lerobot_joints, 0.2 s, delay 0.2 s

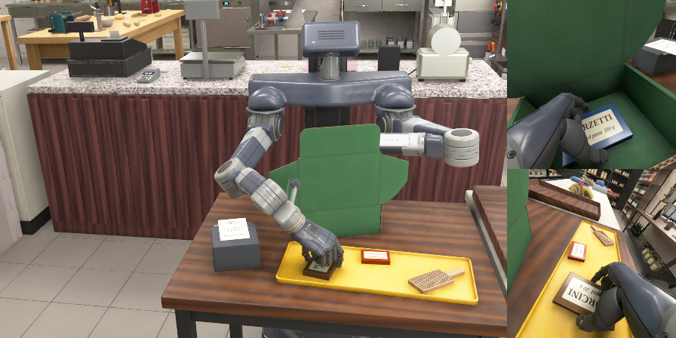R joints 12 79 -57 39 94 -86 -41, 604 -40 21, -27 10 -96, 35 94 0, 45, tips 15 5 124, 15 87 125, 6 43 74, -10 40 66, -21 39 59. L joints 24 92 -95 132 44 -86 131, 368 -6 23, 8 -41 -91, -98 -19 0, 53, tips 15 0 124, 15 -90 125, 6 -45 63, -10 -43 56, -22 -42 51. Torso joints 398. Base. Camera 1811 -98 775, -92 -8 -38, -8 100 -4
{"right_j1.pos": 12.2, "right_j2.pos": 78.8, "right_j3.pos": -56.6, "right_j4.pos": 39.0, "right_j5.pos": 94.0, "right_j6.pos": -86.1, "right_j7.pos": -41.3, "right_grip.pos": 47, "right_thumb_x.pos": 15.3, "right_thumb_y.pos": 5.3, "right_thumb_z.pos": 124.2, "right_index_x.pos": 15.4, "right_index_y.pos": 86.9, "right_index_z.pos": 125.3, "right_middle_x.pos": 6.0, "right_middle_y.pos": 43.3, "right_middle_z.pos": 73.9, "right_ring_x.pos": -10.0, "right_ring_y.pos": 39.9, "right_ring_z.pos": 66.2, "right_little_x.pos": -21.1, "right_little_y.pos": 38.9, "right_little_z.pos": 59.4, "left_j1.pos": 23.8, "left_j2.pos": 92.1, "left_j3.pos": -95.1, "left_j4.pos": 131.9, "left_j5.pos": 44.1, "left_j6.pos": -86.2, "left_j7.pos": 130.8, "left_grip.pos": 55, "left_thumb_x.pos": 15.2, "left_thumb_y.pos": 0.3, "left_thumb_z.pos": 124.2, "left_index_x.pos": 14.9, "left_index_y.pos": -89.7, "left_index_z.pos": 125.2, "left_middle_x.pos": 6.2, "left_middle_y.pos": -44.9, "left_middle_z.pos": 62.9, "left_ring_x.pos": -10.2, "left_ring_y.pos": -43.4, "left_ring_z.pos": 55.7, "left_little_x.pos": -22.1, "left_little_y.pos": -41.9, "left_little_z.pos": 50.9, "t1.pos": 398.0, "forward.pos": 0.0, "left.pos": 0.0, "turn_left.pos": 0.0}

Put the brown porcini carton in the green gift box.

{"right_j1.pos": 12.3, "right_j2.pos": 78.6, "right_j3.pos": -56.6, "right_j4.pos": 39.1, "right_j5.pos": 94.0, "right_j6.pos": -86.0, "right_j7.pos": -41.3, "right_grip.pos": 29, "right_thumb_x.pos": 15.8, "right_thumb_y.pos": 21.9, "right_thumb_z.pos": 123.6, "right_index_x.pos": 15.8, "right_index_y.pos": 70.5, "right_index_z.pos": 124.7, "right_middle_x.pos": 6.0, "right_middle_y.pos": 43.2, "right_middle_z.pos": 71.4, "right_ring_x.pos": -10.0, "right_ring_y.pos": 40.4, "right_ring_z.pos": 63.7, "right_little_x.pos": -21.1, "right_little_y.pos": 39.4, "right_little_z.pos": 56.9, "left_j1.pos": 24.4, "left_j2.pos": 95.6, "left_j3.pos": -86.5, "left_j4.pos": 131.8, "left_j5.pos": 52.5, "left_j6.pos": -88.7, "left_j7.pos": 127.6, "left_grip.pos": 63, "left_thumb_x.pos": 15.2, "left_thumb_y.pos": 4.9, "left_thumb_z.pos": 124.3, "left_index_x.pos": 14.9, "left_index_y.pos": -98.7, "left_index_z.pos": 125.2, "left_middle_x.pos": 6.2, "left_middle_y.pos": -42.8, "left_middle_z.pos": 71.5, "left_ring_x.pos": -10.1, "left_ring_y.pos": -40.6, "left_ring_z.pos": 61.7, "left_little_x.pos": -21.7, "left_little_y.pos": -40.0, "left_little_z.pos": 56.0, "t1.pos": 398.9, "forward.pos": 0.0, "left.pos": 0.0, "turn_left.pos": 0.0}
